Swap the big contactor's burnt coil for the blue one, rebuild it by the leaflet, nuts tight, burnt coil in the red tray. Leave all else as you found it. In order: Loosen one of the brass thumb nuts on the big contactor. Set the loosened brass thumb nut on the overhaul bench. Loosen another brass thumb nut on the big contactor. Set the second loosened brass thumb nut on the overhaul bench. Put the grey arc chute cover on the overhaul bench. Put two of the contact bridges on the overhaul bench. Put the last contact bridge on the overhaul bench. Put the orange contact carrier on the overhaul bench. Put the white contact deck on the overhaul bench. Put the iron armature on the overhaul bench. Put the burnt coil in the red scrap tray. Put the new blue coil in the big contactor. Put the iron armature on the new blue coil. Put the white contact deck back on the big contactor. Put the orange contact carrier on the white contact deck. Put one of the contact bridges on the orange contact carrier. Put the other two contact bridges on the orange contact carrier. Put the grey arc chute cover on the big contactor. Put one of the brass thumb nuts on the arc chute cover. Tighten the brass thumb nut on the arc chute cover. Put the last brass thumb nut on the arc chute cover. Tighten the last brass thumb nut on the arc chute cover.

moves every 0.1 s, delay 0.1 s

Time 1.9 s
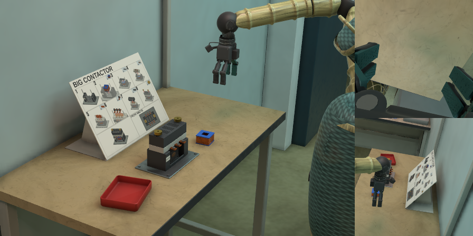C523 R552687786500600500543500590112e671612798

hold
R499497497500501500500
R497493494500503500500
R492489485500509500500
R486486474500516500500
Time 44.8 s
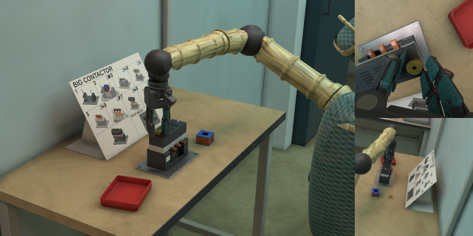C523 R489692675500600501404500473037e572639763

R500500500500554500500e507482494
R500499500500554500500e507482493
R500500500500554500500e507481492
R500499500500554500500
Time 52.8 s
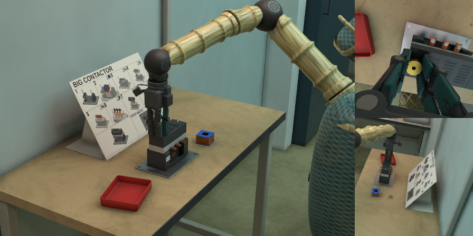C523 R489692675501600500540500592022e582614749

R501498501500443500500
R501498501500443500500e490525516
R501497501500444500500
R501497501499444500500e491524514
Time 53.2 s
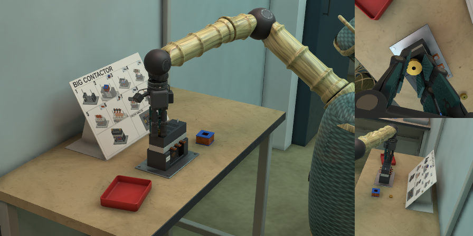C523 R489692675501600500468500595022e579621755

R501497501499445500500
R501497501500445500500e491522511
R501496501500445500500
R501496501500445499500e493521509
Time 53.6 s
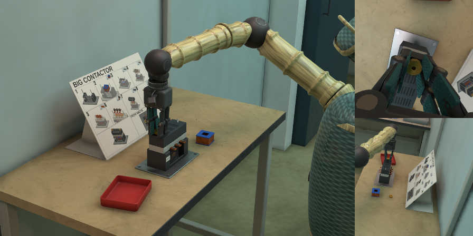C523 R489692675500600501409500541022e575631760

R501496501500445500500e493521508
R501496501499445500500e493520507
R501495501500446499500e494518505
R501495501500447500500e494516504
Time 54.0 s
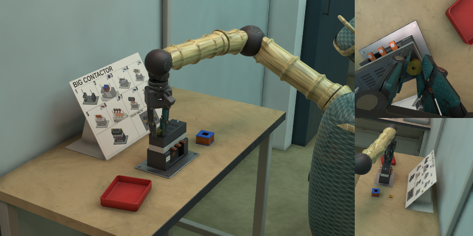C523 R489692675500600501412500452022e571642763

R501495501500448500500e494516504
R501494501500448500500e494515503
R501494501500448499500e495514502
R501494501500448500500e495513501
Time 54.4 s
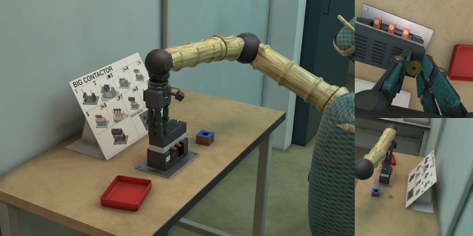C523 R489692675499600500463500407022e569647765

R501494501500448500500e495512501
R500493501500448500500e495512500
R501494501500448500500e495512500
R500500500500456500500e495513500
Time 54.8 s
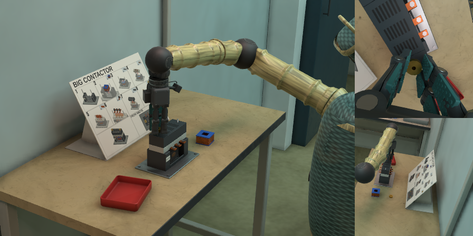C523 R490690675499600500538500408022e567653766

R499501499500476500500
hold
hold
hold
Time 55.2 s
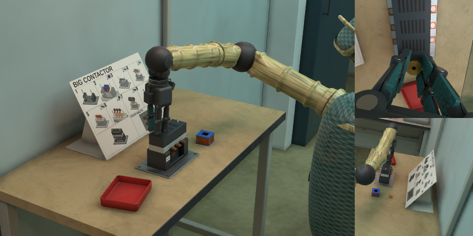C523 R490690675499600500565500424022e566656766

R499495499500502499500
R496491498500505499500
R486490496500516500500
R474493495500529501500e492490481
